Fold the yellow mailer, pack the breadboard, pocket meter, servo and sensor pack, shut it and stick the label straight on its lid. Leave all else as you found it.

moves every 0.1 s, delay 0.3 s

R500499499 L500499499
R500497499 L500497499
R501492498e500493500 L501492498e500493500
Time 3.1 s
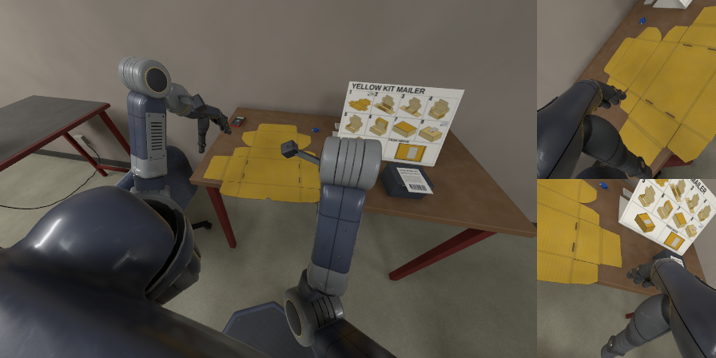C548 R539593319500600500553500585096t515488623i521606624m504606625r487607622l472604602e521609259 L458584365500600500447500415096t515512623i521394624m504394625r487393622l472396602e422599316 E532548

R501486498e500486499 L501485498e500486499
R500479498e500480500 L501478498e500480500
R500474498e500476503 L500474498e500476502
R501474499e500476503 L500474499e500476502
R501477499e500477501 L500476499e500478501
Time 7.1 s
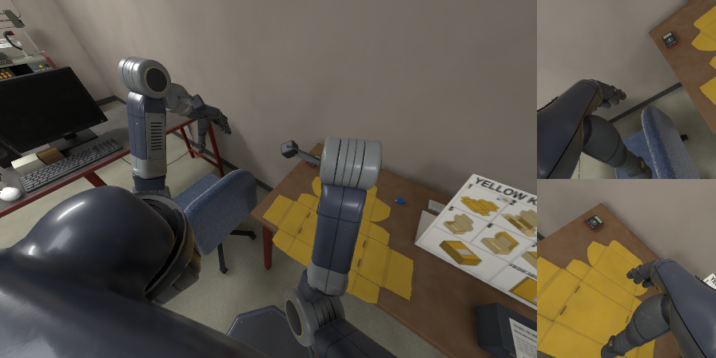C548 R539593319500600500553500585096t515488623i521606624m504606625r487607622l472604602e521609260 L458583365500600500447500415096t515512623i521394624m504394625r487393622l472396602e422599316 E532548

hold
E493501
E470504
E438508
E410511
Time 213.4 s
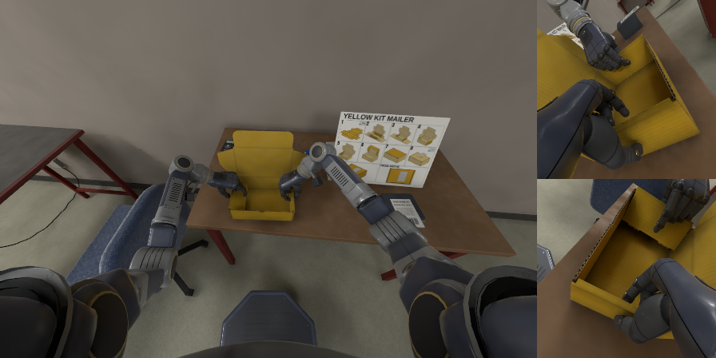C552 R521656345509598481401510505002t514528623i518545619m506546563r490544555l478542550e579609290 L469654348530595501405530494029t515484624i515426624m507453567r490458558l478461557e428623275 E500552

L496493499498500484500t501501500m500503508r499501508
L494496499499500482500t501500500r500500505
Rt504532487i504482488 L494500499499500484500r500501498
L497506499499500490500
L502510499t501501500i500497500m499500500r500500495
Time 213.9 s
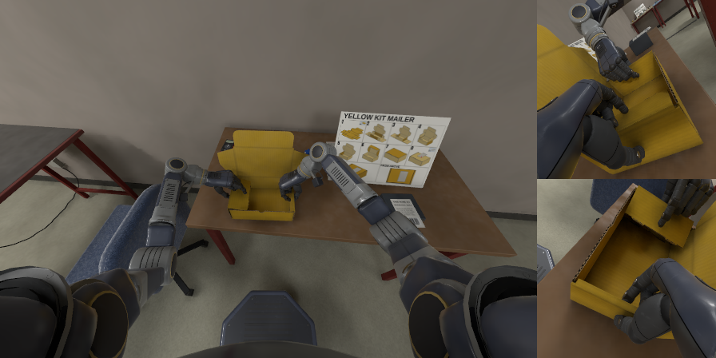C552 R521655344509598481401510505002t514528623i518545619m506546563r490544555l478542550e580609289 L468650347547588498412547493034t515488625i515420625m506458578r490460572l479461559e428623275 E500552

L505514499m499500500r500499496
L507517499m499500500
Lm500500502r500500498
L504515498498500502500t500499500i500505500m501500501r500501501
L503515498497500506500t499500500m501500501
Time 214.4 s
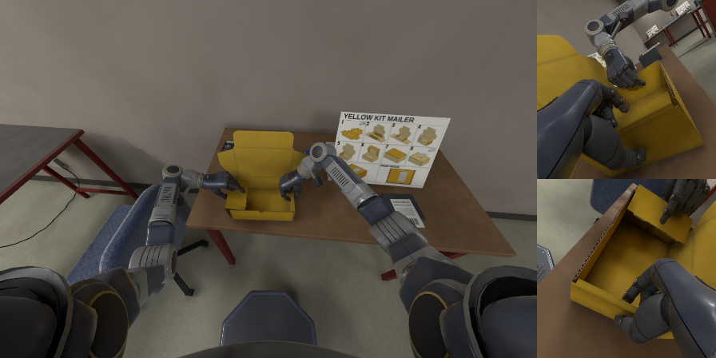C552 R521656345509598481401510506002t513528623i518545619m506546563r490544555l478542550e580609290 L468651347558582499418558494039t516491625i515417625m506457575r490459566l479461559e428623276 E500552

L502514498497500510500i500510500r500501502
L501514498497500512500t499497500i500503500
L500513498498500513500t500492500i500508500m500501501r500500501l500500499e496500498
L499513499498499514500i501508499m500501500r500500499l500500498
L498512499498499513500r500500499
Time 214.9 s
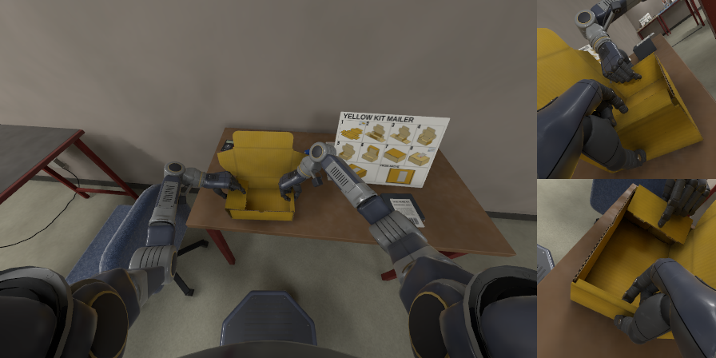C552 R521656345509598481401510506002t513528623i518545619m506546563r490544555l478542550e579609290 L468652348548588500413548494040t515492624i515419626m506456572r490459564l479461559e428623276 E500552

L498512499498499509500m500501499
L499513499498500506500
L499512499499500509500r500500499
L498511499499500512500
L498511499499499510500
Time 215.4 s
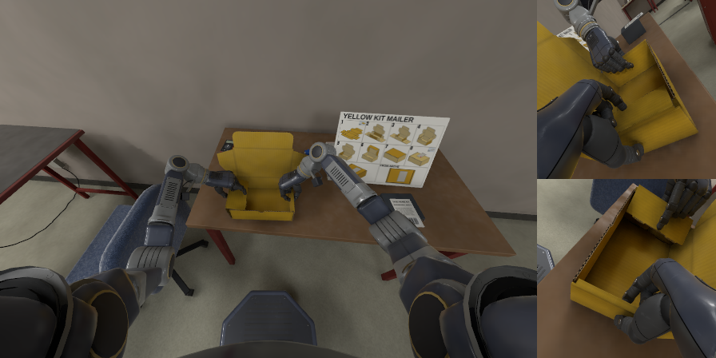C552 R521656345509598481401510506002t513528623i518545619m506546563r490544555l478542550e579609290 L467652348533594500406533494035t515485624i515414624m506456572r490460564l478461558e427623275 E500552

hold
hold
hold
hold
hold
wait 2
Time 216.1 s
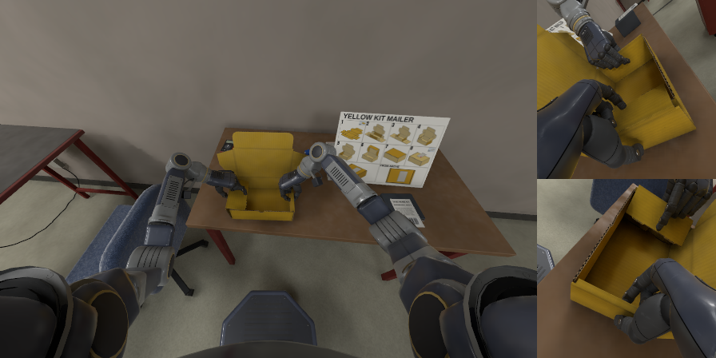C552 R521656345509598481401510506002t513528623i518545619m506546563r490544555l478542550e579609290 L466652348526596500404526494035t515484624i515412624m506456571r490460563l478461557e426623275 E500552

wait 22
L500508499498500502500
L500505500498500499500m500500499l500500499
L501501501499500497500
L501498501499500496500
L502495500499500496500t500502500i500508500m500500501r500500501l501500501
L502493500500500495500t500506500i500499500m500500503r500500502l501500502
L501493500500500492500t500507500i500493501m500500504
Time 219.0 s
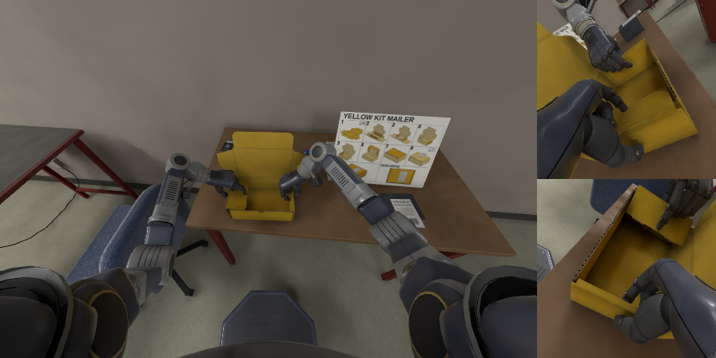C552 R521655344509598481401510505002t513528623i518545619m506546563r490544555l478542550e579609289 L467651347532595499405532494033t515485625i515417625m506456570r490460563l478461557e427622275 E500552

Rt504532488i504481487 L499495500500500490500t500506500i500491501r500500502l500500502
L499496500500500489500i500494500r500500502
L499497500499499489500t500501500i500497499
L500499500499500489500t500498500i500498500
L500500499500500489500t500491500i500506501m500500499r500500499l500500499
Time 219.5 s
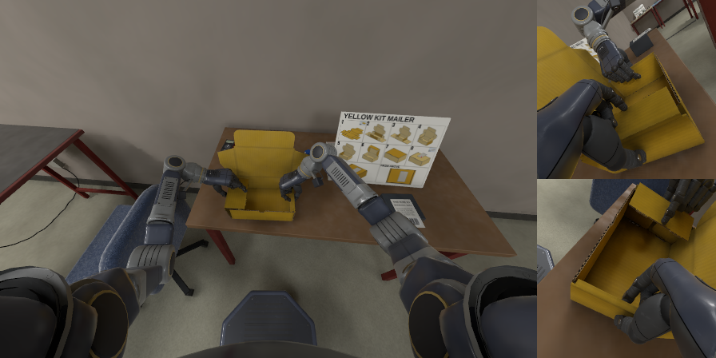C552 R521656344509598481401510506002t513528623i518545619m506546562r490544555l478542550e580609289 L468648347546589498411545494043t515493625i515413626m506456574r490460565l479461559e427622275 E500552

L501501499500500490500m500500498r500500498l500500498
L501502499499500490500i500506500m500500497r500500498
L499503499499500492500t500494500i500504500r500500498
L497505498500500495500t500494499i500504499l501500499
L498504498t501494499i501505499
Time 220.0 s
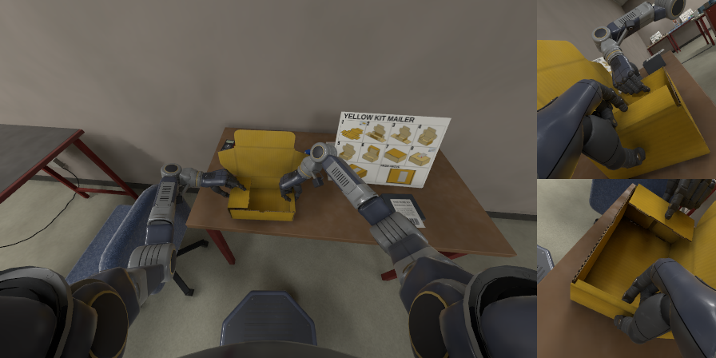C552 R521656344508598481401510506002t513528623i518545619m506546562r490544555l478542550e580610289 L468647347563578497422563493038t515489625i515416626m506456573r490460565l478461558e428622276 E500552

L500502499500500499500t501494499i500506499
L501503499t501493500i500507500
L501505499500500501500t501493500
L502507499500500503500t502492500i501506500m500500499r500499499l500499499
L503508499500500506500m500500498
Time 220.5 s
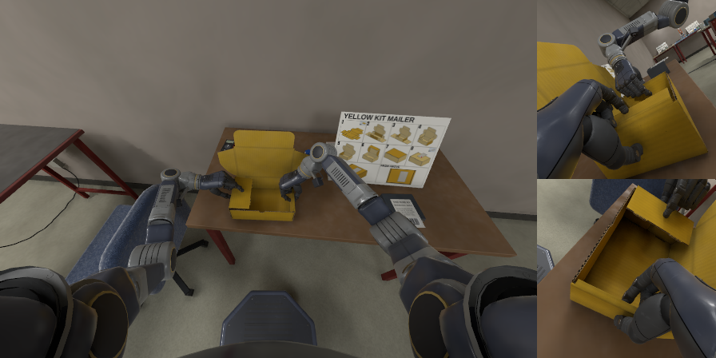C552 R521656344509598481401510506002t513528623i518545619m506546562r490544555l478542550e580609289 L467649347568573497427568492030t514484624i515421625m506456571r490460563l479461557e428622277 E500552

L504509499500500507500m500500498r500499498l500499498
L506510499500500508500t501497500i500504499m500500497r500500497l500500498
L507511498500500509500t501500500i500502499r500500497l500500498
L507514498500500508500t500501500i500499500
L506514498499500505500t500501500i500498500r499500500
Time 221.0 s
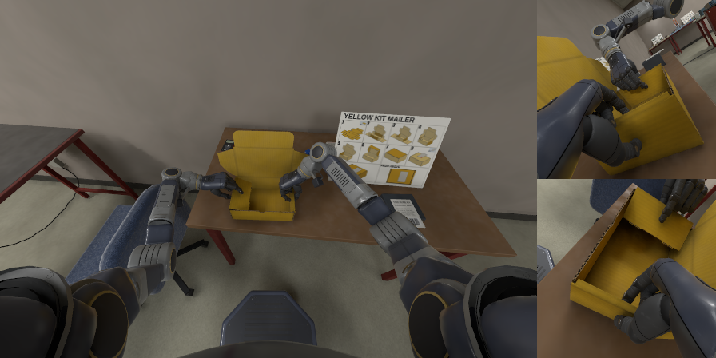C552 R522656344509598481401510506002t513528624i518545619m506546563r490544555l478542550e580609289 L467651347562578498422562493022t515478624i516425625m506456568r490459561l479460555e428622276 E500552

Lt500501500i500498500m500501504r500500502l500500501
Lt500501500i500498500m500502506l501500502
Lt500501500r500500502
Lt500501500m500502507r500500502l500501502
Lr500500502
